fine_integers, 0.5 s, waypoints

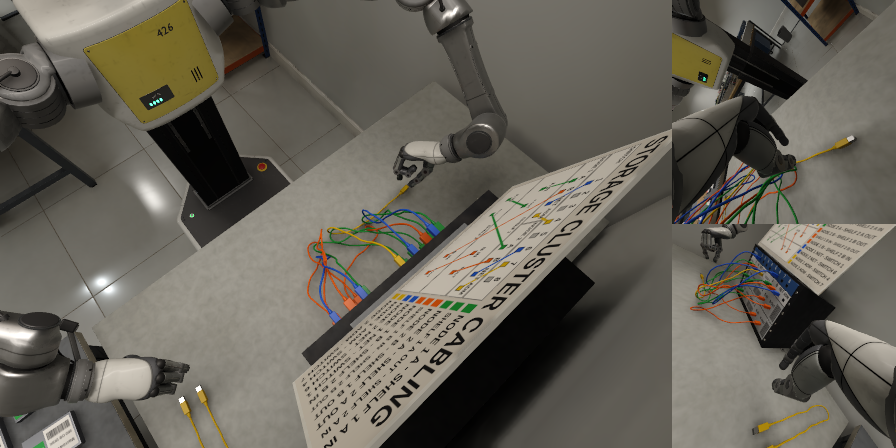R 621 -347 192, 13 21 -97, 66 71 25, 8, tips 16 34 134, 17 68 135, 7 47 80, -11 43 71. L 596 334 133, 10 -35 -93, 95 30 -1, 8, tips 16 -34 134, 17 -68 135, 7 -47 80, -11 -44 71. Base. Camera 829 -98 941, -29 24 -93, 65 76 -1
62115,-34741,19240,11197,28605,3851,771,1576,3363,13418,1665,6823,13543,677,4687,7979,-1070,4347,7090,59613,33361,13255,16661,22867,-3303,771,1572,-3351,13443,1667,-6800,13530,708,-4684,7970,-1051,-4369,7145,0,0,0

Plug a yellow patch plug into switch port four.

62091,-34743,19243,11197,28614,3872,809,1561,3367,13419,1697,6880,13587,669,4763,7985,-1068,4361,7028,58312,36280,7149,19327,21678,-2998,718,1585,-3253,13444,1662,-6888,13527,702,-4698,7978,-1053,-4372,7119,5,-4,-2
